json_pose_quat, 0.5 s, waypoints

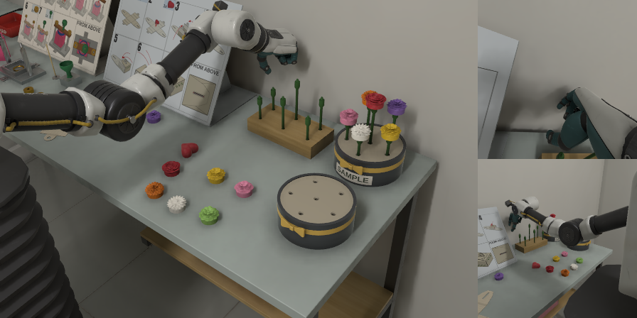R 778 -241 132, 33 16 -93, 88 -41 24, 31, tips 15 18 124, 14 84 126, 6 44 75, -10 40 66, -22 39 60. Base. Camera -172 -877 725, 61 50 -61, 60 -80 -5
{"arm": {"position": [0.778, -0.241, 0.132], "rotation": [0.023, 0.820, 0.541, 0.185], "gripper": 0.031, "thumb": [0.015, 0.018, 0.124], "index": [0.014, 0.084, 0.126], "middle": [0.006, 0.044, 0.075], "ring": [-0.010, 0.040, 0.066], "little": [-0.022, 0.039, 0.060]}, "base": [0.000, 0.000, 0.000]}

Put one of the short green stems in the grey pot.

{"arm": {"position": [0.732, -0.260, 0.146], "rotation": [0.000, 0.817, 0.576, 0.000], "gripper": 0.027, "thumb": [0.014, 0.018, 0.124], "index": [0.015, 0.076, 0.126], "ring": [-0.010, 0.041, 0.066], "little": [-0.021, 0.039, 0.060]}}
